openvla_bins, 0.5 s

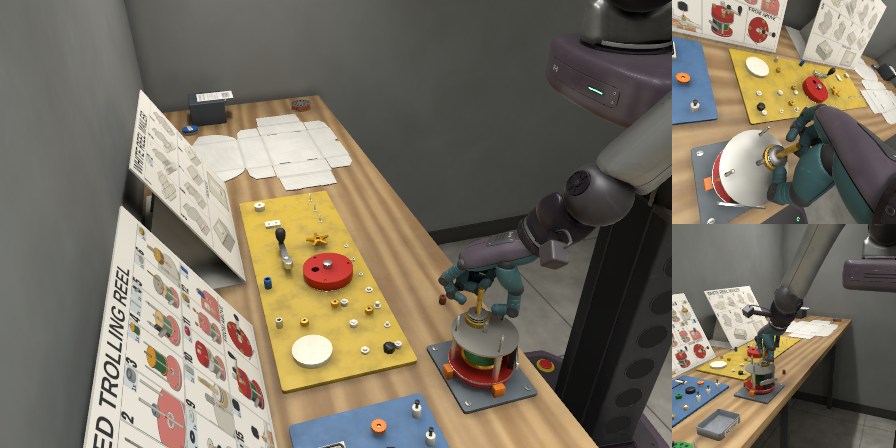R 207 125 767, 0 87 49, -88 -23 42, 21, tips 16 22 107, 17 72 108, 7 44 74, -10 40 66, -22 39 59. Base. Camera 614, -3 -85 -53

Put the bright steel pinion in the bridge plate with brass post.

128 111 118 128 128 128 57 128 128 128 128 128 128 128 128 128 128 128 128 128 128 128 128 128 128
